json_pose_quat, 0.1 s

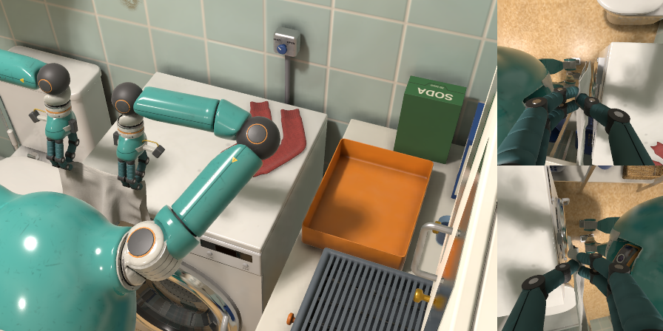R 281 -76 1041, -17 0 -98, -98 1 17, 0, tips 0 -10 144, 12 3 145, -12 3 145. L 281 117 1044, -17 0 -99, 99 -1 -17, 0, tips 0 3 146, 12 -9 146, -12 -8 146. Base. Camera -564 -744 2181, 63 28 -72, 37 -93 -3
{"right": {"position": [0.281, -0.076, 1.041], "rotation": [0.063, 0.702, -0.707, -0.061], "gripper": 0.000, "thumb": [0.000, -0.010, 0.144], "index": [0.012, 0.003, 0.145], "middle": [-0.012, 0.003, 0.145]}, "left": {"position": [0.281, 0.117, 1.044], "rotation": [0.062, -0.707, -0.702, 0.059], "gripper": 0.000, "thumb": [0.000, 0.003, 0.146], "index": [0.012, -0.009, 0.146], "middle": [-0.012, -0.008, 0.146]}, "base": [0.000, 0.000, 0.000]}

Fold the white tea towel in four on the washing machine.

{"right": {"position": [0.281, -0.077, 1.019], "rotation": [0.064, 0.702, -0.707, -0.061], "thumb": [0.000, 0.018, 0.127], "index": [0.012, -0.018, 0.133], "middle": [-0.012, -0.019, 0.133]}, "left": {"position": [0.282, 0.117, 1.022], "rotation": [0.063, -0.707, -0.702, 0.059], "thumb": [0.000, -0.027, 0.124], "index": [0.012, 0.014, 0.134], "middle": [-0.012, 0.016, 0.133]}}
